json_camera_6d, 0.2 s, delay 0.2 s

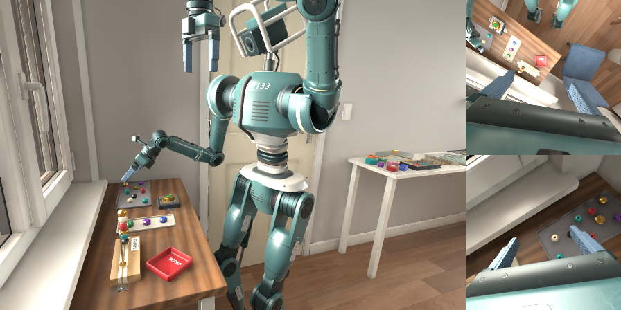R -440 84 1077, -68 72 17, -1 -24 97, 102. L -89 -236 677, -4 96 26, 66 22 -72, 110. Base. Camera 1287, 4 -96 -26
{"right": {"position": [-0.440, 0.084, 1.077], "rotation": [-0.737, -0.655, -0.167, -0.006, -0.240, 0.971], "gripper": 0.102}, "left": {"position": [-0.089, -0.236, 0.677], "rotation": [0.754, -0.141, 0.641, 0.656, 0.223, -0.721], "gripper": 0.110}, "base": [0.000, 0.000, 0.000]}

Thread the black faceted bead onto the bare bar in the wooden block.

{"right": {"position": [-0.463, 0.115, 1.153], "rotation": [-0.741, -0.637, 0.213, 0.423, -0.196, 0.885], "gripper": 0.049}, "left": {"position": [-0.089, -0.236, 0.678], "rotation": [0.754, -0.142, 0.641, 0.655, 0.223, -0.722], "gripper": 0.110}, "base": [0.000, 0.000, 0.000]}
